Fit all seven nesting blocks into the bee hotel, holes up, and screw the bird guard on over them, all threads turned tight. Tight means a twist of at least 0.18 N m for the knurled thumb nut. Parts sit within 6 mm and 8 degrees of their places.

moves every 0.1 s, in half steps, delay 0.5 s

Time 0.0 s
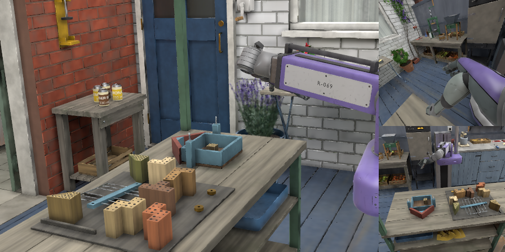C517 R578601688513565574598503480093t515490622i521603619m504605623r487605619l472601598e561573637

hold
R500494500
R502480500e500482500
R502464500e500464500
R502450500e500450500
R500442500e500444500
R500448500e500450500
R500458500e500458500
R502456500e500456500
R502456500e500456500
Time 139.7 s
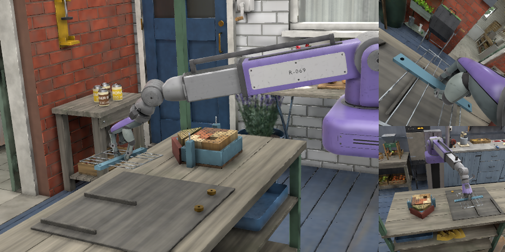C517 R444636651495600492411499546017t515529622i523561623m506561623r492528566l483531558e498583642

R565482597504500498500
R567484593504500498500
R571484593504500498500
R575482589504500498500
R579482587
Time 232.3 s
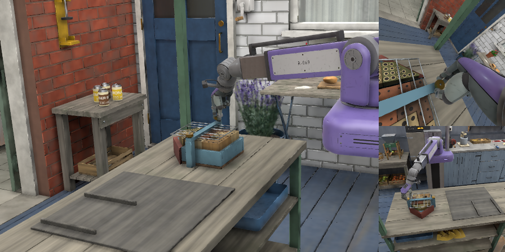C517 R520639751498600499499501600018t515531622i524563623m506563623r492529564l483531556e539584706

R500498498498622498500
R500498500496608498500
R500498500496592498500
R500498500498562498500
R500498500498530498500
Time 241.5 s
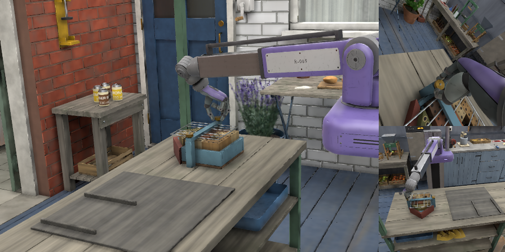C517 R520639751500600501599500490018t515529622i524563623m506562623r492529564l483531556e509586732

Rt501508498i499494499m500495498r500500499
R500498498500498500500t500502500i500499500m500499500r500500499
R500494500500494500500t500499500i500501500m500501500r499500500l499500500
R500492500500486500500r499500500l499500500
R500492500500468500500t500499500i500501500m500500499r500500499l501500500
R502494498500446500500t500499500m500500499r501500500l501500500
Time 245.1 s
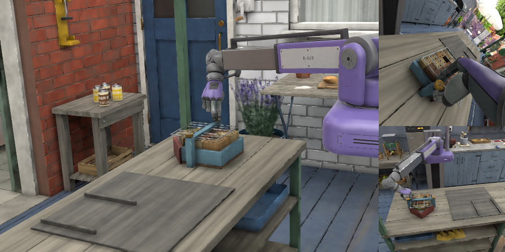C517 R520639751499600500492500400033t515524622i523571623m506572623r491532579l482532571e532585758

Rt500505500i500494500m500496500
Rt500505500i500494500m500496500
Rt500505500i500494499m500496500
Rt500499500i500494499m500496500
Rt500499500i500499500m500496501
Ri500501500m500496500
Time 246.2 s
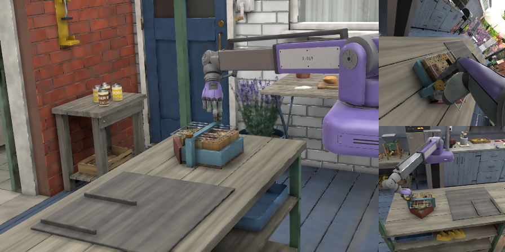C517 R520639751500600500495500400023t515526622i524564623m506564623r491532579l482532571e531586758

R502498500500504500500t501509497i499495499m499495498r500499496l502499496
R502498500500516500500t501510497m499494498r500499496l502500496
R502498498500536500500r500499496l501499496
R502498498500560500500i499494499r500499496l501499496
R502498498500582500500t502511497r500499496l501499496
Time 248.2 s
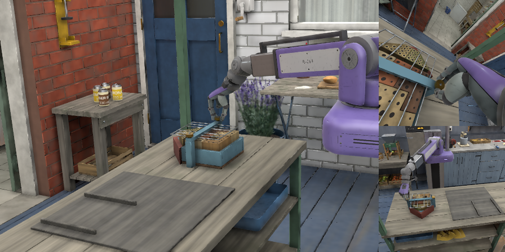C517 R520639752500600499437501578018t515530622i524563623m506563623r492528565l483531557e555584712

R500498500502624498500
R500498500500624498500
R500498500500624498500
R500498500498624498500
R500498498498624498500
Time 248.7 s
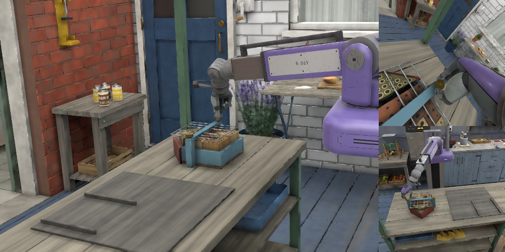C517 R520639751499600500529501596018t515530621i524564623m506563623r492528565l483531557e533585706

R500498498498610498500
R500498500498590498500
R500498500498560498500
hold
Rt501511497
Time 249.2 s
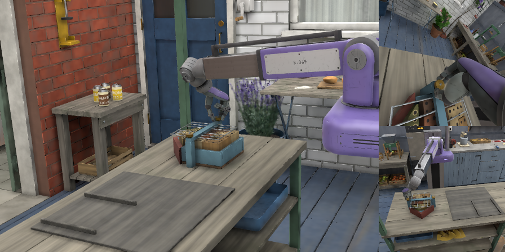C517 R520639751499600501597501522018t515530622i524563623m506563623r492528565l483531557e512585724

Rt501507498i499493499m500495498
hold
Rt501505499i499496499m500497499
Rt500502500i500499500m500499500r500500499
R500498498500498502500t500501500i500501500m500501500r500500501
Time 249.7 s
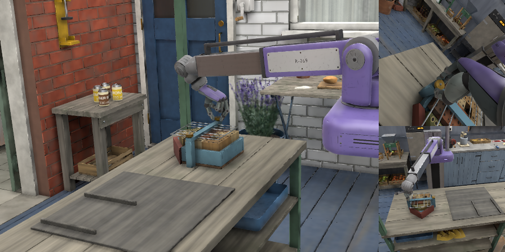C517 R520639751501600500598499478018t515530622i524563623m506563623r492528565l483531557e509586735

R500494498500494500500t500500499i500501500r499500500
R500492498500484500500t500499500i500501500m500501500r500500499
R502492500500464500500i500501500r500500499
R502496500500440500500t500496500i500505500m500503500
R502498500500414500500t500496500i500509500m500507500r500500503l500500505
R502498498500396500500i500505499r499501506l499500505
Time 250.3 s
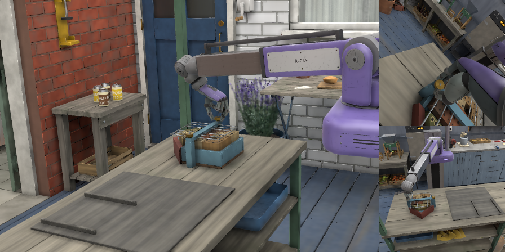C517 R520639751500600500598500480021t515528622i524565623m506564623r492528565l483531557e509586735

R502496498502388500500l499501509
R502496498502384502500l500501507
R502498498502384502500r500501503l500501505
R502498498502384502500r500501503
R502498498502384500500r500501503l500501502
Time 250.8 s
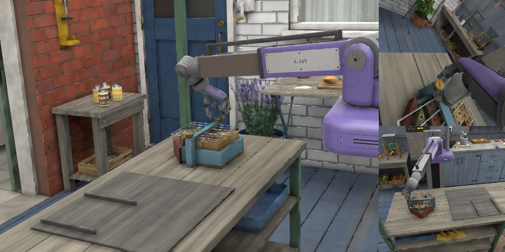C517 R520639751500600499596500527031t515524622i524572623m506570623r492528567l483531559e511585725

R502498500502384502500r500501503l500501502
R502498500500386502500l500501502
R502498500500390502500l500500503
R502498500502392502500r500500501
R502498500500394504500
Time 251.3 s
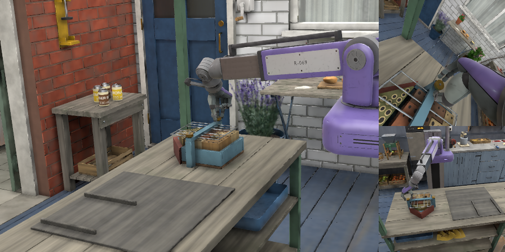C517 R520638751501600499522500598033t515523622i524572622m506572623r492530575l482532567e534584706

R502498502500392504500
R502496502498388504500
R502496502498384502500
R500496500498382502500
R500498500498384502500
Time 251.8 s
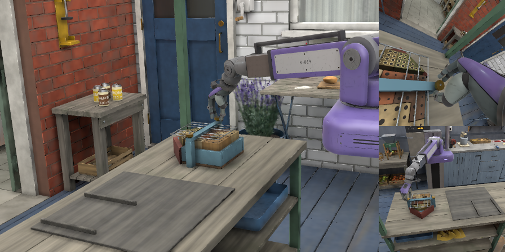C517 R520639751502600500434501575033t515523622i524572622m506572623r492531578l482532570e554584712

R500498500498384502500
R500498500496384502500
R500498500496384500500
R502498500498384500500
R502498500498386500500
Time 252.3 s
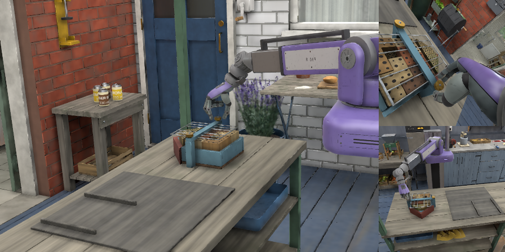C517 R520638751501600501400501497033t515523622i524572622m506572623r492531578l482532570e559584731

R500500498498398498500
R500504500498416498500
R500504498498448498500
R502502498498476498500
R502498498
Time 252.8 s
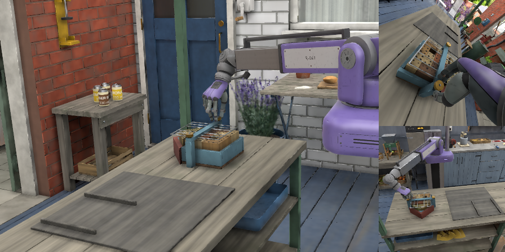C517 R520639751499600501456500410033t515523622i524572622m506572623r492531578l482532570e542585755

hold
hold
hold
Rt500503500m500496500
Rt500505500i500498501m500494500
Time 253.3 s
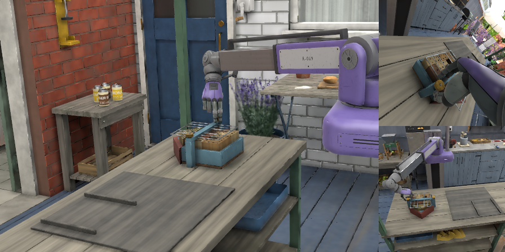C517 R520639751500600500496500400033t515523622i524572622m506572623r492531578l482532570e531586758

Rm500494500
Rt500504500i500497500m500494500
Rt500499500i500494500m500494500
Ri500493500m500494500
Ri500493499m500499499
Ri500493499
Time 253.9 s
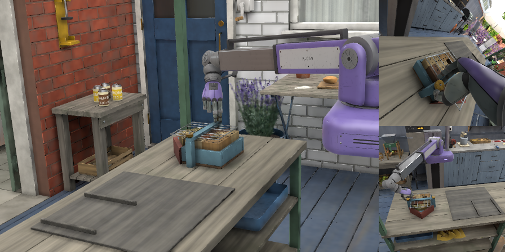C517 R520639751500600500495500400027t515527622i524571623m506567623r492531578l482532570e531586758

Rt500501500i499500500m500498499
Rt501506499i499498500m500494499r500500499l501500500
Rt501511497i499496499m500492498r500499496l501499497
Ri499495499l502499496
R500498500500506500500r500499496
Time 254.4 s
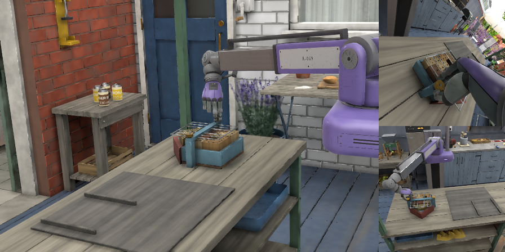C517 R520639751500600500495500400022t515526622i525562623m506563623r492531578l482532570e531586758

R500498500500518500500r500499496l502500496
R502498500500538500500r500499496l501499496
R502498500500562500500t501508498r500499496l501499496
R502498498500586500500t501510498i499494499m499492497r500499496l501499496
R502498500502606500500t501511497r500499496
R502498500502618502500t502513496i499493498m500491496r500499496l500500498
R502498500502624502500m500491496r500499496l500501498
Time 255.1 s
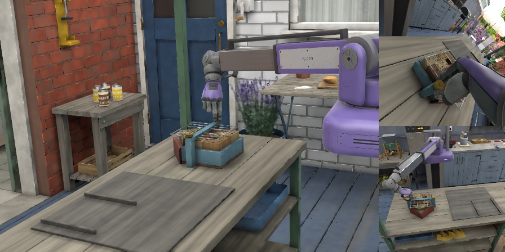C517 R520639751500600500488500401019t515528622i524563623m506562624r492530573l483531565e534586758

R502498498500626502500r500500496
R502498498502624500500i499494499l500501499
R502498498502622500500
R502498498502624500500r500501498l500500499
R502500498502620502500
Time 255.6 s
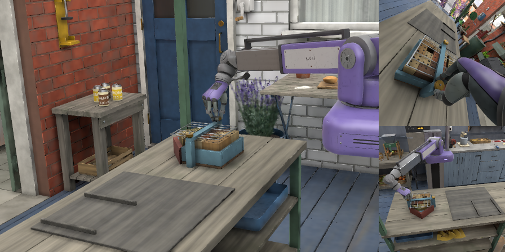C517 R520639751500600500419500441019t514528622i524562623m506562623r492528568l483530559e553585746

R502498496504616500500
R502498496504610500500
R502498496502606500500
R502498496502608500500
R500498498502612498500
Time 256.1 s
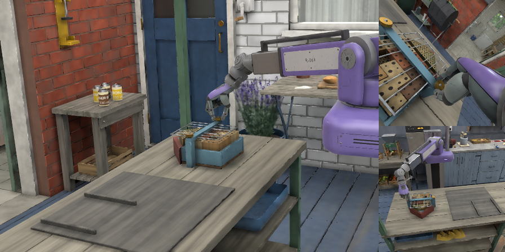C517 R520640752501600499409501542019t514528622i524562623m506562623r492529565l483531557e558585720

R500498498502620498500
R500498498502622498500
R500498498500624498500
R500498498500624498500
R500498498498624498500t504511497m499489496r499500498
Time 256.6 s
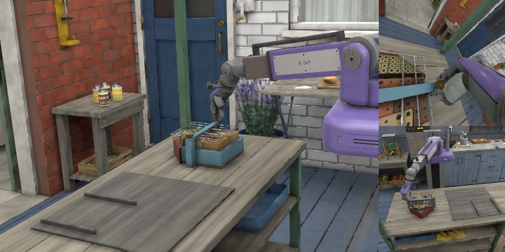C517 R520640752499600499480501598019t514529621i524562623m506563623r492529564l483531556e543585706

R500498498498626498500
R500498498498622498500
R498498498498608498500
R498498500498588498500
R498498500498556498500
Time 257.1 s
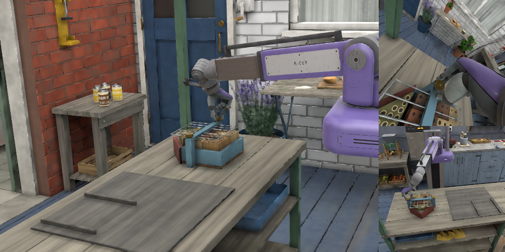C517 R520640752499600501575501567018t514529621i524562623m506562623r492529564l483531556e518585715

hold
hold
hold
R500498500500500500500
Rt501512497r500500499
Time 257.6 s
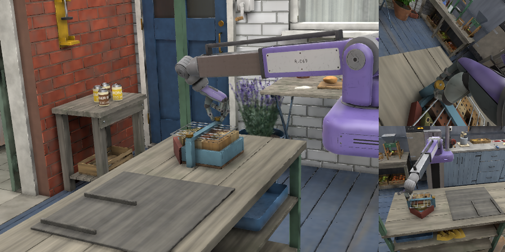C517 R520640751500600501599500489018t515528622i524562623m505561623r492529564l483531556e509586732

hold
hold
R502498500
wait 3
R498498500t501510497i499496499m500493497
R498498500498498500500t500504499i500498500m500497499
R498494500498494500500t500499500i500501500m500501500r500500501
R498492500500486500500r500500501
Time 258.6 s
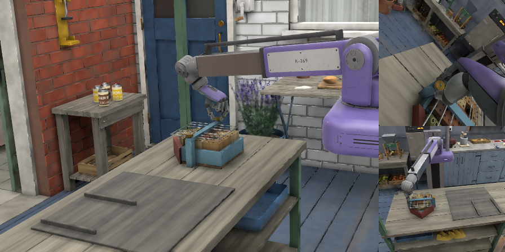C517 R520640751501600500598500478018t515528622i524561623m505561623r492529563l483531556e509586735

R500492498500468500500t500499500r500500499
R500494498500446502500t500498500i499500500m500500499r500500499
R500496500500418502500t500497500i500501500m500501499
R500498500502398500500t500494500i500509500m500507499r500500503l500500502
R502498498502386500500t500496500i500511500m501509499r499501506l500500505
R502496498502384500500t501498500i500505499m501508499l500501510
R502496498502382500500t501501500i500500499m501502500r499502509l500501506
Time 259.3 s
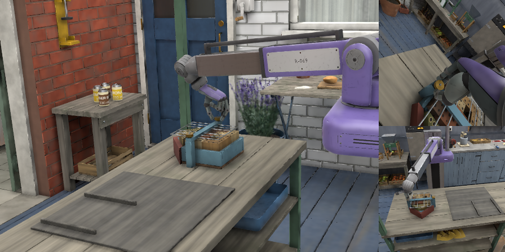C517 R520639751501600499600499493022t514527622i524564623m505564624r492529564l483531556e509585730

R502498498502382500500l500500506
R502498498500384500500i500499500l500500505
R502498498500386502500t500501500m500499500r500501503l500501505
R502498498502386502500
R504498500502390504500
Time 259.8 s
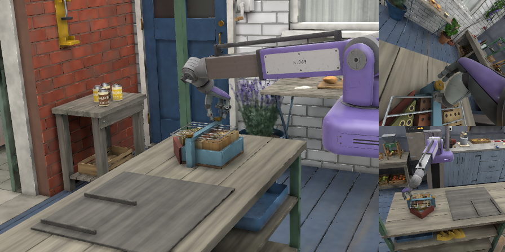C517 R520639752500600499569500573036t515522622i524573623m506573622r492530571l482531563e523584710

R504496500500390502500l500501502
R502496500500392502500
R502496500500388502500
R502498502500386504500
R500498502500384504500
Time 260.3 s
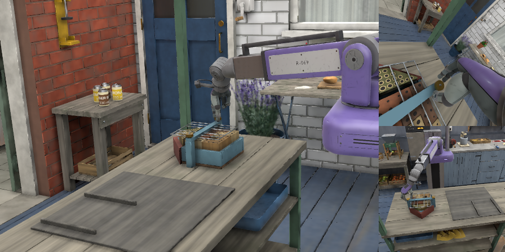C517 R520639751501600500477501597033t515523622i524572623m506572623r491531578l482532569e547584707

R500498500498384504500
R500496498498384502500
R502498500498382502500
R500498500498384500500
R502498500498384500500
